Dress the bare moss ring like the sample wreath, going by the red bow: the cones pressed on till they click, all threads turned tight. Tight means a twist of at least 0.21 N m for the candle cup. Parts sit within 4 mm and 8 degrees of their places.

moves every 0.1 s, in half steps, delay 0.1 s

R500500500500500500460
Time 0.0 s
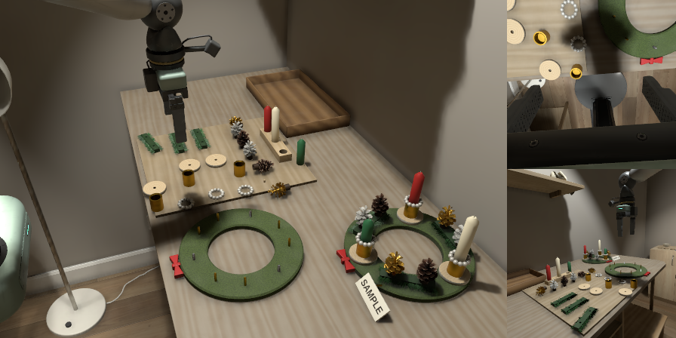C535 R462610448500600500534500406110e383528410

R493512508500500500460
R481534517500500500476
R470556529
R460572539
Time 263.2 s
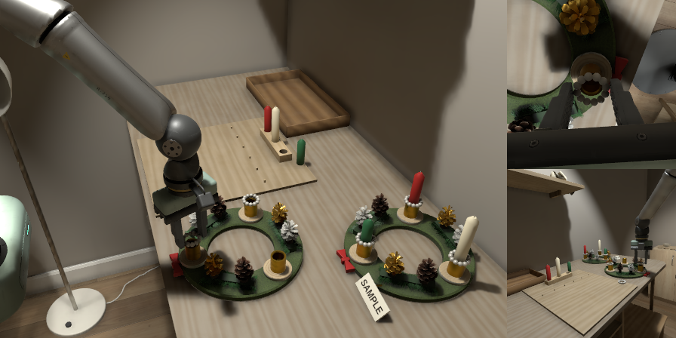C535 R471653412500600500421500438040e402536418

hold
R499502502
R499506502
R499510502
R500510500
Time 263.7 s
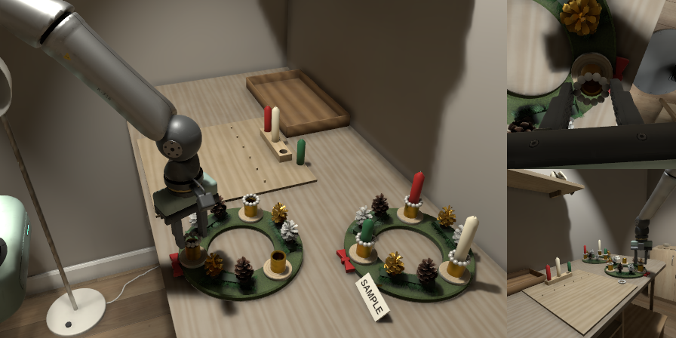C535 R471654412500600500421500438040e403536419

hold
hold
hold
hold
R499500502500500500510
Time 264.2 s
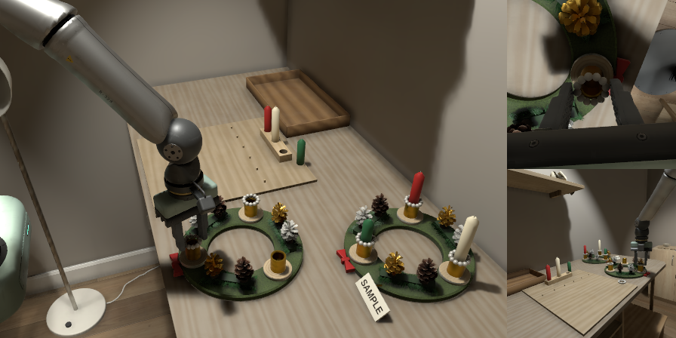C535 R471655412500600500421500438040e403537419

R499500502500500500509
hold
hold
hold
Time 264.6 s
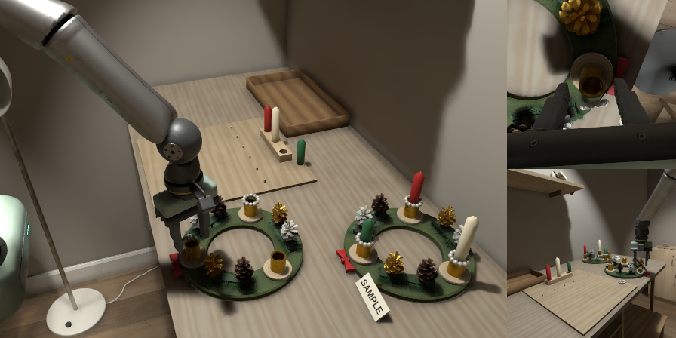C535 R471655412500600500421500438049e403537419

hold
R501490498
R500478500
R497466505
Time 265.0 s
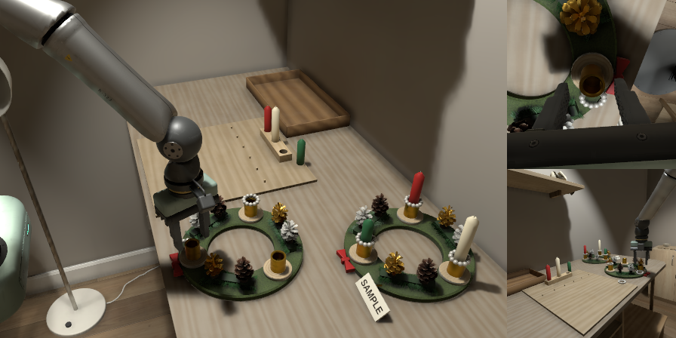C535 R471654412500600500421500438049e403537419

R496460516500500500504
R489462544
R482468574
R479486591
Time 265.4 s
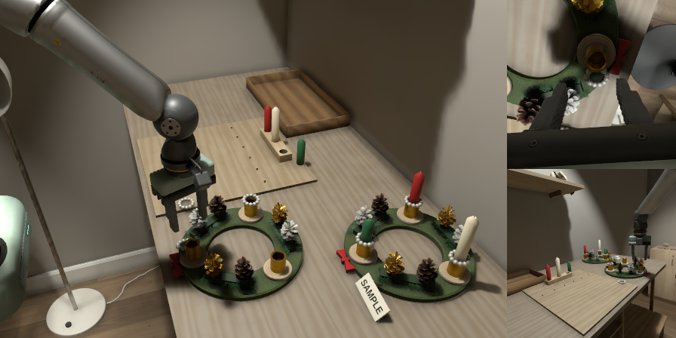C535 R469646419500600500421500438053e397534419

R477506595e485502535
R476520597
R476530597
R479540587
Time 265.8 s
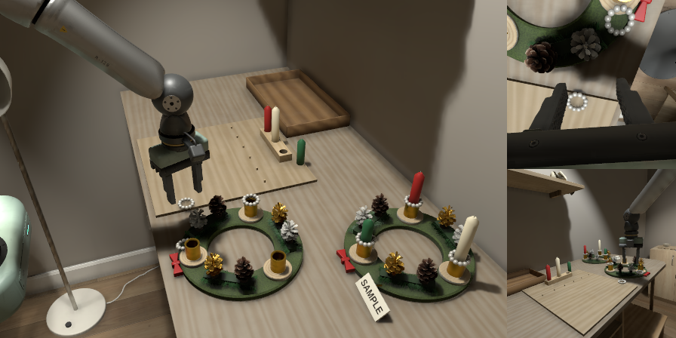C535 R464647440500600500421500438053e393534426

R482548577
R486546554
R492538530
R497520510
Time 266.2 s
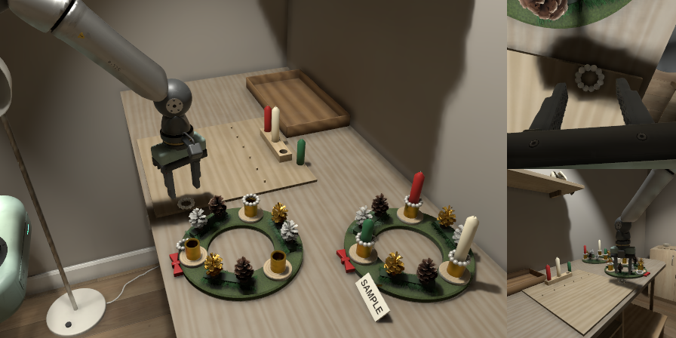C535 R461657455500600500421500438053e396538435

hold
R500500500
R500500500
R500504500
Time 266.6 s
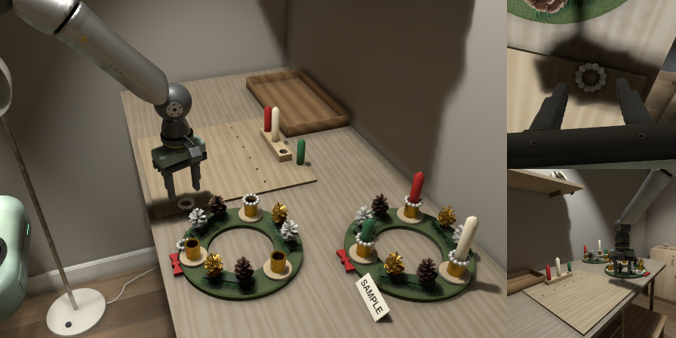C535 R461659456500600500421500438053e397539436

R500522500
R501540503
R501540503
R500526500
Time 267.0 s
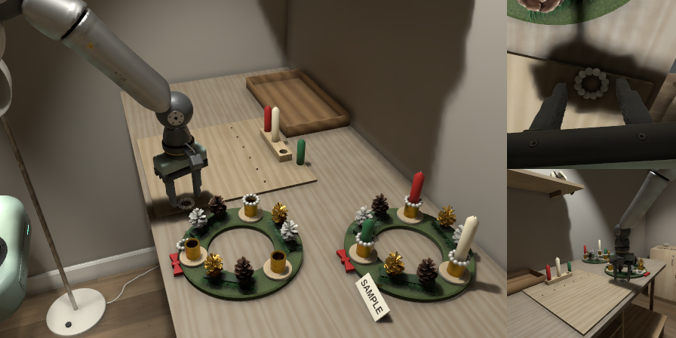C535 R461665456500600500421500438053e399541438

R500512500
R500504500
hold
R500500500500500500484
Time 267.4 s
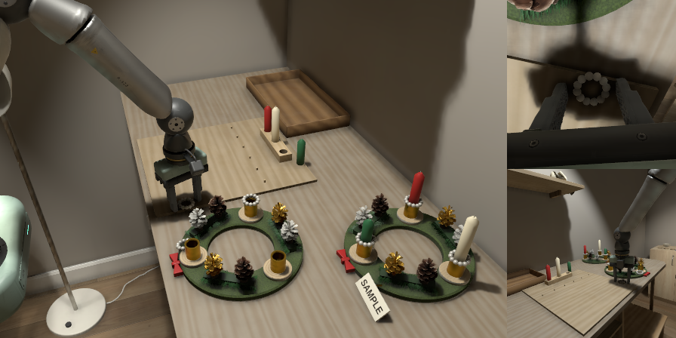C535 R461667456500600500421500438053e401542439

hold
hold
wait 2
R501500498500500500496
hold
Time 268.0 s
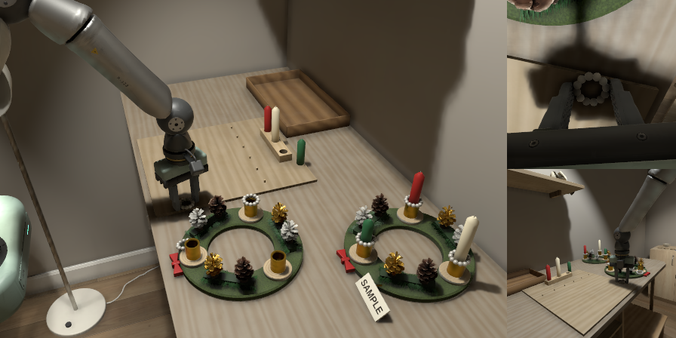C535 R461667456500600500421500438040e401543439

R500500500
hold
R500498500
R500492500
R500484500
R503470499
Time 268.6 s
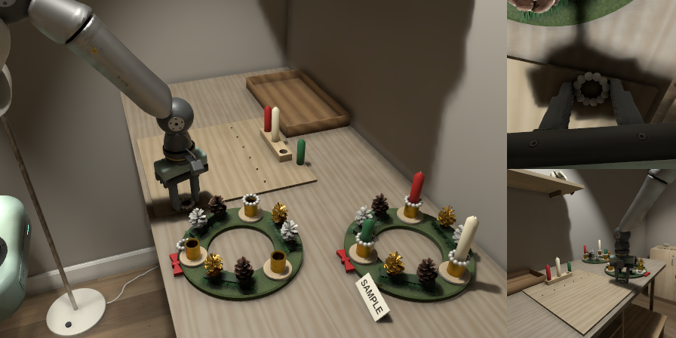C535 R461667456500600500421500438040e401542439

R507458495500498500500
R520442481500494500500
R535430467500492500500
R551434450500490500500
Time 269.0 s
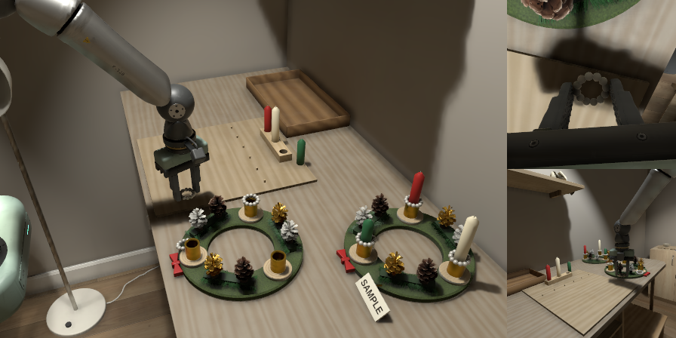C535 R463657454500600500423500437040e398539435

R561446440500486500500
R566460434500484500500
R570470431500484500500
R573480431500484500500
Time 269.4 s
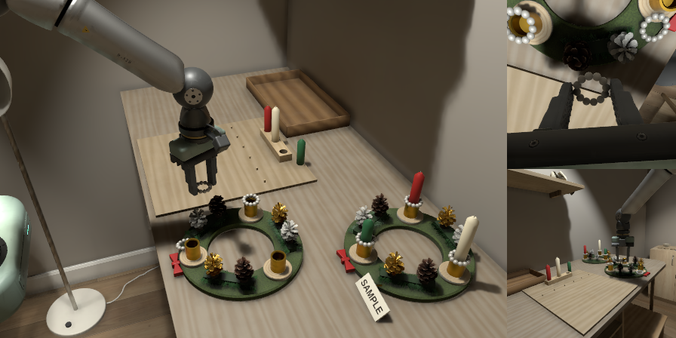C535 R474646443500600500428501430040e400537428

R574486429500484500500
R575492427500484500500
R574500429500484500500
R574508429498484499500
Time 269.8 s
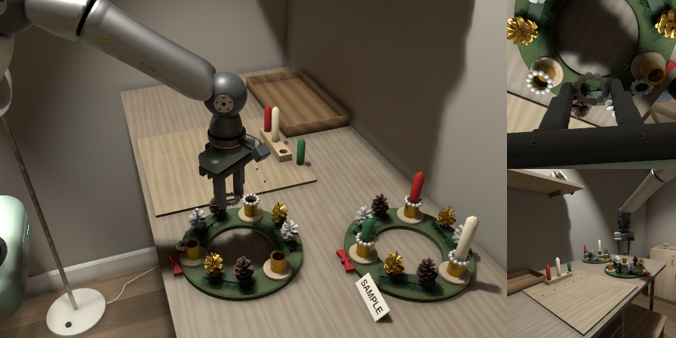C535 R492641425500600500439500421040e411542423

R573516431498484499500
R569526433500484500500
R561536440501486498500
R541538459501492498500
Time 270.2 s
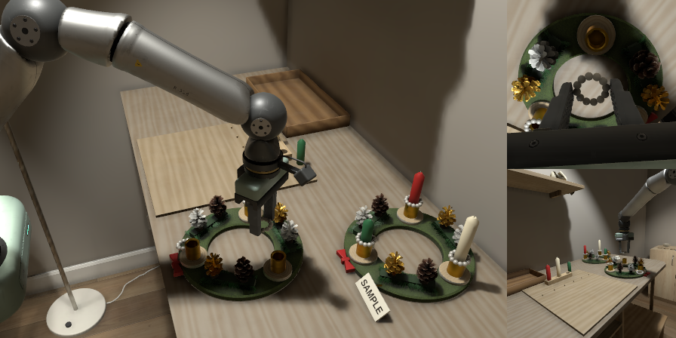C535 R508645409499600500449500414040e424552416

R521536479500496500500
R508528493498498499500
R503520499
hold
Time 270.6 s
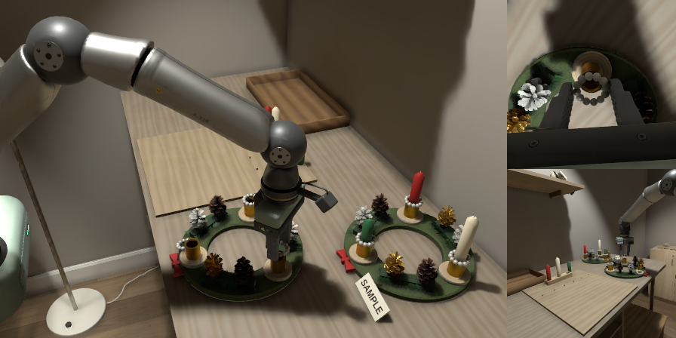C535 R514652403500600500453500412040e431558413

R500502500
R500500500
hold
hold
R497502501
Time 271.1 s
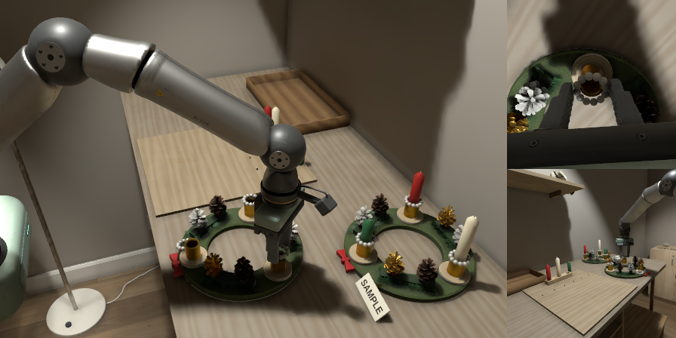C535 R514654403500600500453500412040e431559414

R497506501
R499510502
R500510500
R500506500
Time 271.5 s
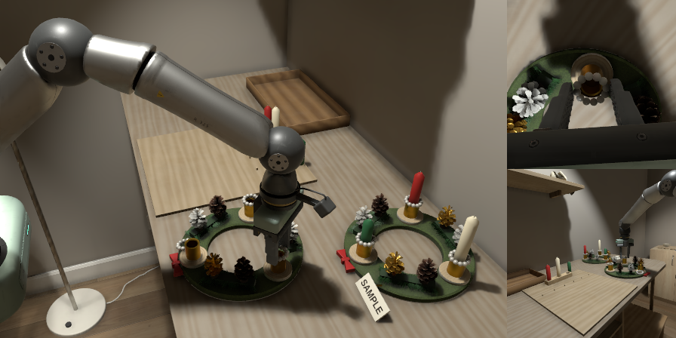C535 R513655404500600500453500412040e431559414

hold
hold
hold
R500500500500500500510
R500500500500500500509
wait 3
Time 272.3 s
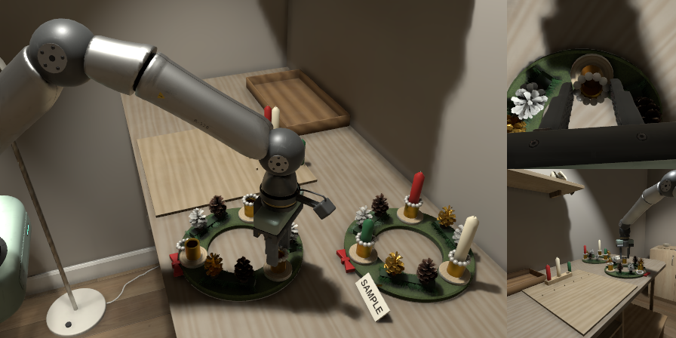C535 R513656404500600500453500412040e432559414

hold
hold
hold
R500488500
R499476502
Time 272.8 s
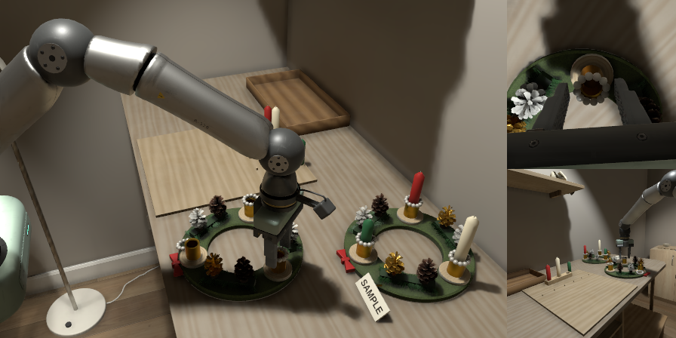C535 R513656404500600500453500412049e432559414

R500466509501498498500
R500462521502496497484
R501462551501490494500
R501466581500484488500
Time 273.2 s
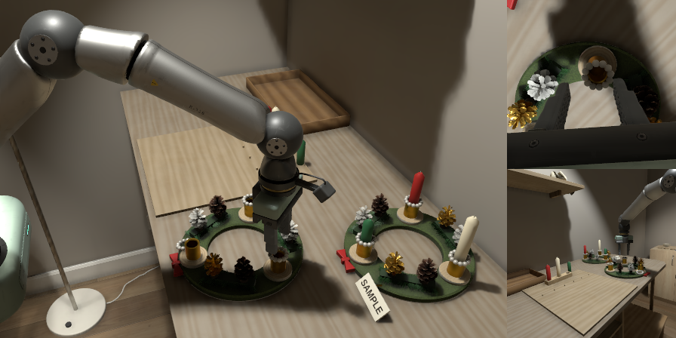C535 R513648407502600501455501411034e429556414

R501476597501482487500
R503484598502480485500
R504492600500480484500
R504494603500480484500
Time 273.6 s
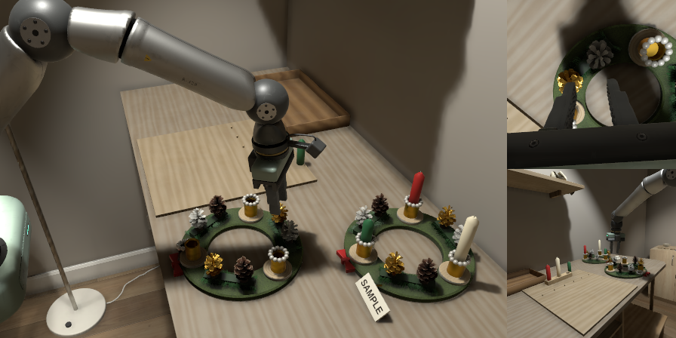C535 R514643428513599502469506405033e423552421

R504498603500480484500
R505502601500482484500
R505504601498482483500
R505504601497480485500
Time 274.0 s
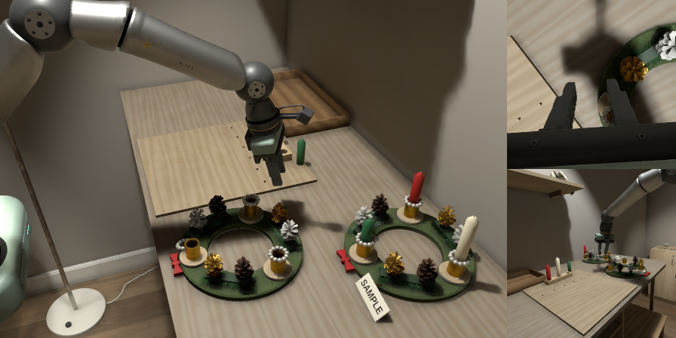C535 R515643451524597504484508402033e420551429

R507506602497480485500
R508510601496482482500
R510512602495482484500
R511512600495482484500
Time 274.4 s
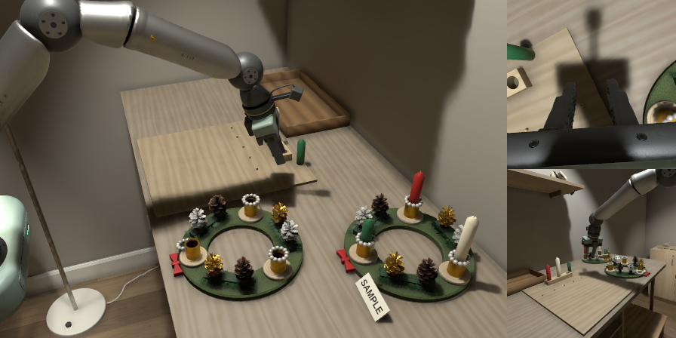C535 R517645474536593505500505400033e418555440

R516516596495484484500
R518520588496484486500
R520520564497488489500
R520518538498494492500
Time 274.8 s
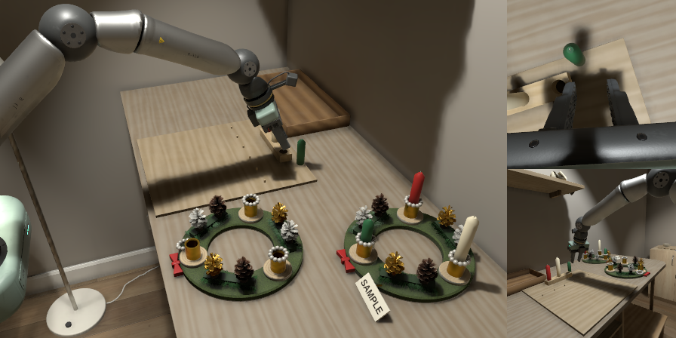C535 R521648494544589507513501401033e419564451

R511510517
R504504505
R501498498
hold
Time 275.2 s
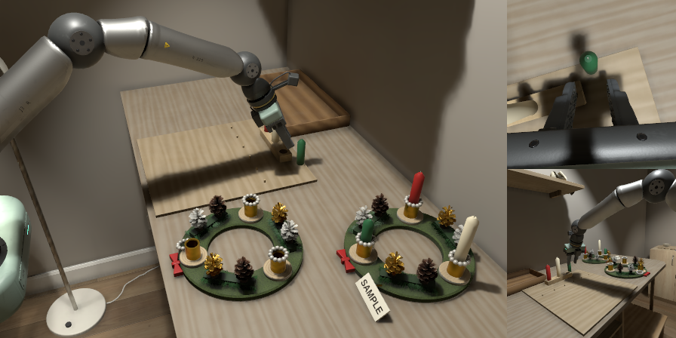C535 R523650497547588507514500401033e420568454

hold
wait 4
R508506502
R517512503
R528520504
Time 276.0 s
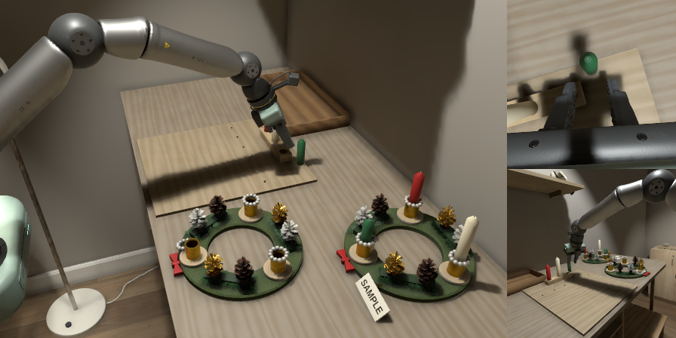C535 R524650497547588507514500401033e421569454

R531526506
R533526507
R529520505
R517512503
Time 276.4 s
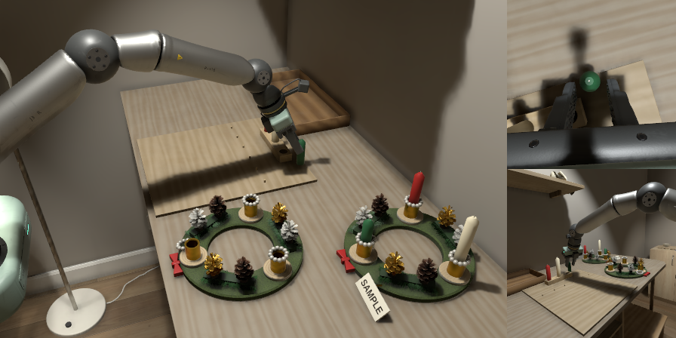C535 R530656499547588507514500401033e426577454

R504504500
hold
hold
hold
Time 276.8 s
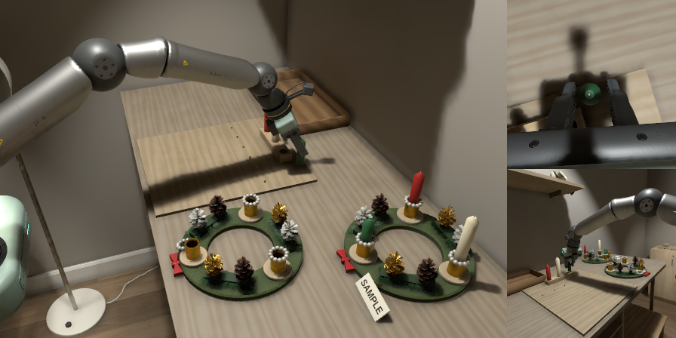C535 R532657499547588507514500401033e428580454

R500500500500500500484
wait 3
R500500500500500500496
hold
hold
R500492500500500500505
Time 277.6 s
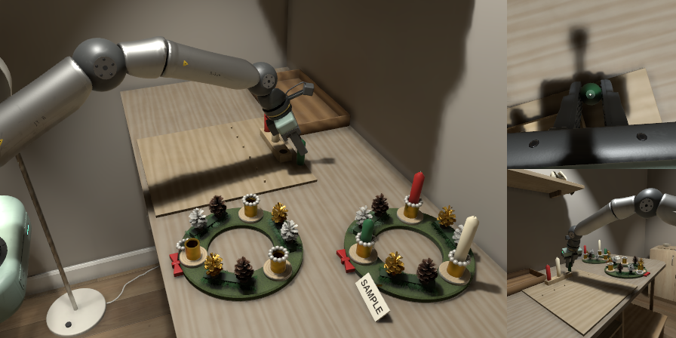C535 R532657499547588507514500401020e428580454

R499484497
R494476490
R485472478
R470468456
